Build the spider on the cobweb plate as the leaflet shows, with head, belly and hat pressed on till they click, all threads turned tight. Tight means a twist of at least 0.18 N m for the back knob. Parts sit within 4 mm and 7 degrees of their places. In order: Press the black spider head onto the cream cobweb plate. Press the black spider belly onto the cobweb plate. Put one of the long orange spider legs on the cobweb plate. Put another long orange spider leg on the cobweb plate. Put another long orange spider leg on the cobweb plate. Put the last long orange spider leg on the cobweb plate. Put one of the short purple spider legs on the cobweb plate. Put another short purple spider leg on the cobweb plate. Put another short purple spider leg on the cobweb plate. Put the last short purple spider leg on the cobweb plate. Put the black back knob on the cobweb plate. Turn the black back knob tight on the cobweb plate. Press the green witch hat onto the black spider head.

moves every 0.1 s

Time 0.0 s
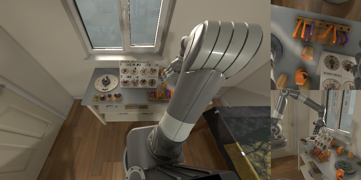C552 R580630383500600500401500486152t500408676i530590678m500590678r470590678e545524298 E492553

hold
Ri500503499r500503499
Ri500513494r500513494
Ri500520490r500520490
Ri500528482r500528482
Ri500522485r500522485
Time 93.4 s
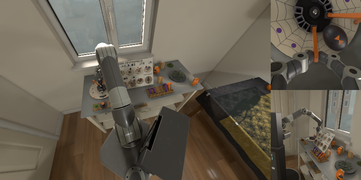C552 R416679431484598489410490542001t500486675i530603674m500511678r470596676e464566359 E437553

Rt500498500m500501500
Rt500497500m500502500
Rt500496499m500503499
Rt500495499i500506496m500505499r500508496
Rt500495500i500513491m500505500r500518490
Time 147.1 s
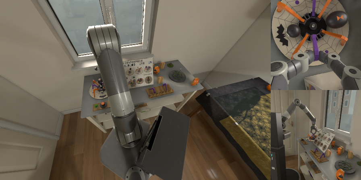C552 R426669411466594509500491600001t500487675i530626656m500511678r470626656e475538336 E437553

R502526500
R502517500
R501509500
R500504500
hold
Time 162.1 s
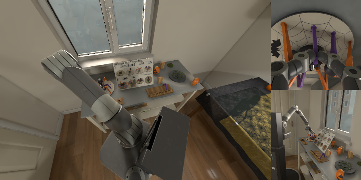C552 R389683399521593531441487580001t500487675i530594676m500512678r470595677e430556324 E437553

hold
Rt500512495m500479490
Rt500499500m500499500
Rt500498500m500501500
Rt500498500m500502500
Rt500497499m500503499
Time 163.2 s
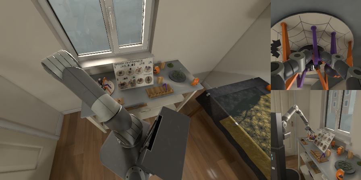C552 R389683399521593531441487579015t500480676i530614665m500519678r470612668e430556324 E437553

Rm500499500r500508494
Ri500507494r500505496
Ri500503498r500506495
Rr500506495
Rt500498501i500503497r500506494
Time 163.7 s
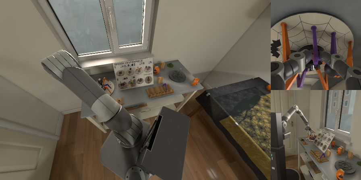C552 R389683399521593531441487580014t500480676i530623658m500518678r470622660e430556325 E437553

R500497500i500502498
R500492500
R502484500t500499500r500505496
R505474500500501500500t500501500r500505496
R514465501500503500500
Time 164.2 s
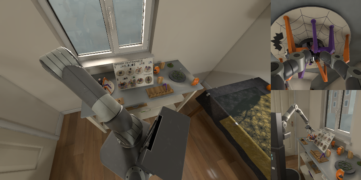C552 R391674399521593531442487580015t500479676i530625657m500518678r470623659e433552323 E437553

R526460502499506500500
R538459503499509500500
R546459503499511500500
R552461503499512500500
R555465503499513500500
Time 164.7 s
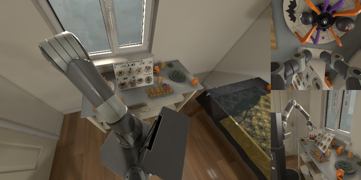C552 R415651400525593526458487590015t500480676i530625657m500518678r470625657e449538317 E437553

R558469504499514500500
R559473504499514500500
R562477503499515500500
R563481503499516500500
R564486503499516500500
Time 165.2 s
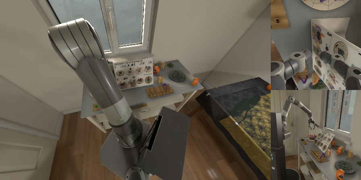C552 R449638402529594517485487598014t500480676i530625657m500518678r470625657e465528311 E437553

R565491503499516500500
R565496503499516500500
R565501503499517500500
R565505503499517501500
R565509503499517501500
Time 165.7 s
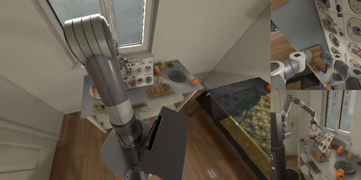C552 R485638403531595505517489598014t500480676i530625657m500518678r470625657e475526312 E437553

R565512503500517500500
R564514504500517500500e511505519
R563515503500517501500
R564517504500517501500
R563519504500516500500
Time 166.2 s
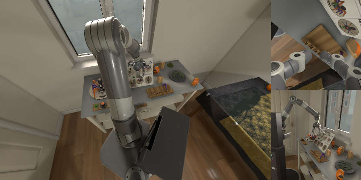C552 R521647405529595494548491587014t500480676i530625657m500518678r470625657e480530325 E437553

R562521504500517500500
R561523505501517501500
R562524506501517501500
R560525506501517500500
R558527506501517500500
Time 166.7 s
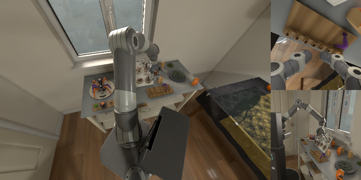C552 R555661408524596484575492566014t500480676i530625657m500518678r470625657e491543345 E437553

R555527507501516500500
R551526507501515501500
R544524506501513501500
R537522505501511500500
R529519505501508499500
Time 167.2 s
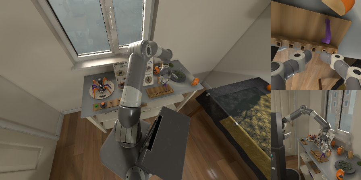C552 R580674411518596478589493544014t500480676i530625657m500518678r470625657e507562360 E437553

R522515505501506499500
R515511503501505500500
R509508502501503500500
R505504501
hold
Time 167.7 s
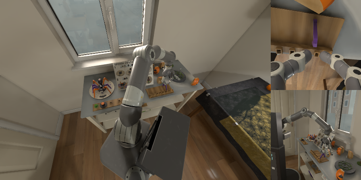C552 R587679412516596478592493538014t500480676i530625657m500518678r470625657e514569364 E437553

hold
hold
hold
R500503500t500501500m500499500
R500506500
R500508501
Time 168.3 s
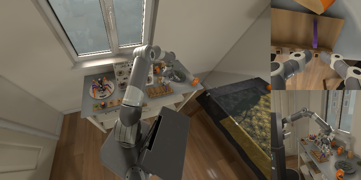C552 R587680413517596478592493539013t500480676i530625657m500517678r470625657e514570364 E437553

R500510501501500500500
R500511500
R500511499
R499509500
R499507500
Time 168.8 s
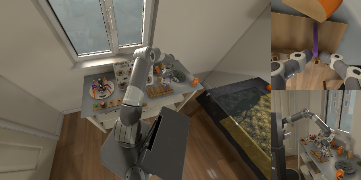C552 R587686413516596479592493539013t500481676i530625657m500517678r470625657e515572365 E437553

R500505500
R501504499
hold
hold
R499500500
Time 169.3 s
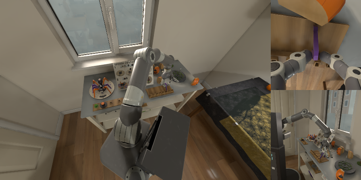C552 R587688413517596479592493539013t500481676i530625657m500517678r470625657e515573366 E437553

hold
R500500500t500505500m500496500
Rt500506500m500495500
Rm500495500
Rt500506500m500495500
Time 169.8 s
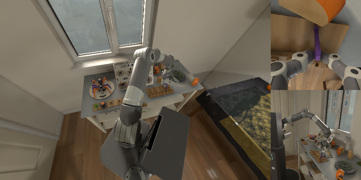C552 R587688413517596479592493539005t500485676i530625657m500514679r470625657e515573366 E437553

Rt500505498i500499501m500492497r500499500
Rt500514493i500493506m500478489r500496503
Rt500522488m500465479r500493506
Rt500524487i500492506m500463478r500492506
Rt500524487i500492506m500463478r500492506
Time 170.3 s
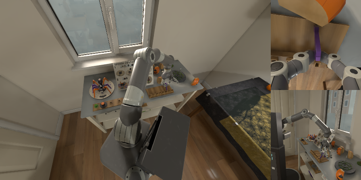C552 R587688413517596479592493539001t500488675i530617663m500512678r470617663e515573366 E437553

Ri500492506r500492506
Ri500492505r500492505
Rt500523488i500492505r500492505
Ri500492505r500492505
R500499500i500492505r500492505
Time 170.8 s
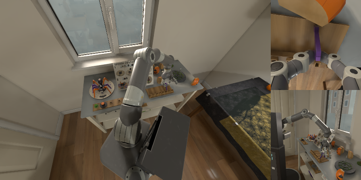C552 R587688413517596479592493539001t500488675i530605671m500512678r470606671e515573366 E437553

R500494500i500492505r500492505
R499488500i500493504r500491504
R497478500500499500500
R493469501500498500500
R482460503500494501500
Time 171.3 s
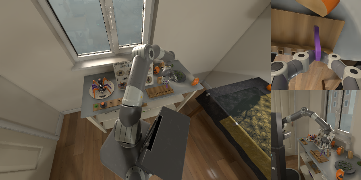C552 R584677413517596480591492541001t500488675i530597676m500512678r470595676e512568363 E437553

R471456504501489502500
R460455505501486502500
R453455506501485503500e478464474
R449458507501483503500e480467473
R448461507500482503500
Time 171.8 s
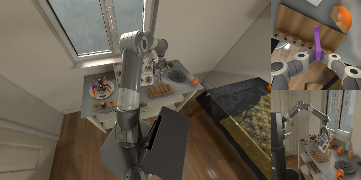C552 R560652417518598488575494566001t500488675i530597676m500512678r470595676e500548349 E437553

R445464507500482504500
R443466507501482504500
R442469507501481503500
R441472507500481503500
R440475506500481504500
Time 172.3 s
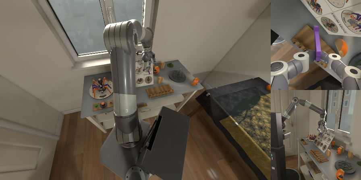C552 R528635421515599496547496588001t500488675i530597676m500512678r470595675e490536335 E437553

R439477506501480504500
R438480505501481503500
R436483504501481503500
R436488504501480503500
R436490504501480504500
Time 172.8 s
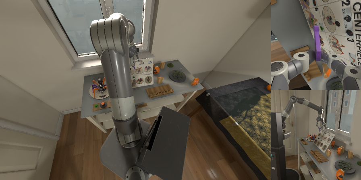C552 R492625423509600504510495599001t500488675i530597676m500512678r470595675e484531326 E437553

R436493503501481504500
R435497502501481503500
R435501501501480503500
R436505501501480503500
R437511500502481504500
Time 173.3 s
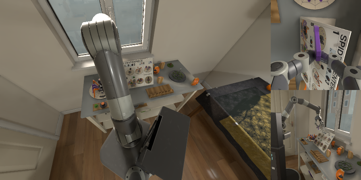C552 R456626424502600507472493596001t500488675i530597676m500512678r470595675e477531325 E437553

R438518500502482504500
R442527498501483503500
R448537498501485503500
R458548499501488503500e488514518
R469555499501491502500e490516520
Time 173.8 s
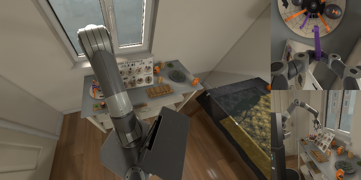C552 R427646423495600508446490584001t500488675i530597676m500512678r470595675e468538333 E437553

R483558499501495502500
R493557500501498501500
R500550500
R502543500
R502534500
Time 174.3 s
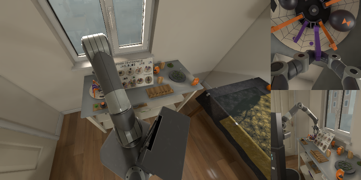C552 R424673423494599508444490582001t500488675i530597676m500512678r470595675e463548343 E437553

R502527500
R501517500501500501500
R501510500
R501504500
hold
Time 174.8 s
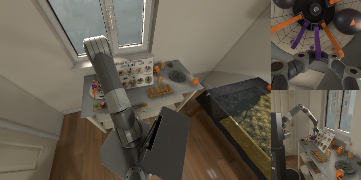C552 R424680423493599509444489582001t500488675i530597676m500512678r470595675e462551346 E437553

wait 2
R500501499
R500503499
R500504498501501500500
R501503499
R500502499
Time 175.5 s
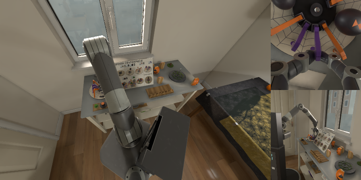C552 R424682422493599510444488582001t500488675i530597676m500512678r470595675e462551346 E437553

R500503500
R500504500
R500504500
R500505500
R500506500
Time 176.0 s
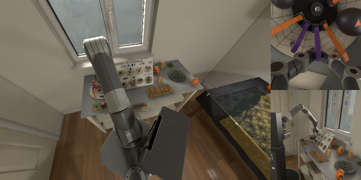C552 R424684422493599510444488582001t500488675i530597676m500512678r470595675e461552347 E437553

R500506500
R500504500
R500502500
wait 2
Rt500517492m500471485r500499501
Rt500506498m500489496r500499500
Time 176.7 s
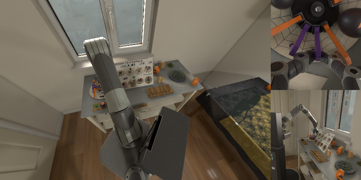C552 R424686422493599510444488582001t500488675i530597676m500512678r470595676e461553348 E437553

Rt500499500m500501500r500500499
Rt500498500m500502500r500501500
Rt500497499m500503499r500501500
Rt500496499m500503499
Rt500495500i500513492m500504500r500514493
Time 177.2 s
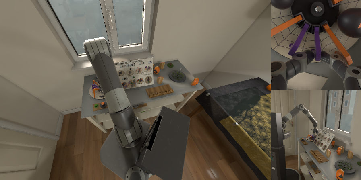C552 R424686422493599510444488582008t500484675i530597676m500516677r470596676e461553347 E437553

Ri500517490m500502500r500517491
Ri500516490r500517490
Ri500516489r500515489
Ri500512491r500513490
hold
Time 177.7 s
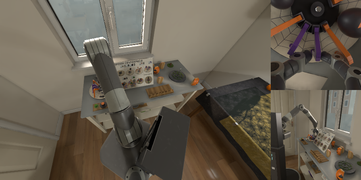C552 R424686422493599510444488582014t500480676i530620661m500518678r470619662e461553347 E437553

Ri500504496r500505496
R500499500i500502498r500502498
R500496500i500503497
R500492500i500505496r500501499
R500489499
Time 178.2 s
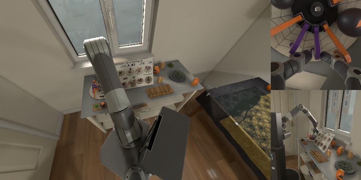C552 R424684422493599510444488582014t500480676i530622659m500518678r470624657e461552347 E437553

R500487499i500503497
R500487500
R500489500
R500491500
R500494500
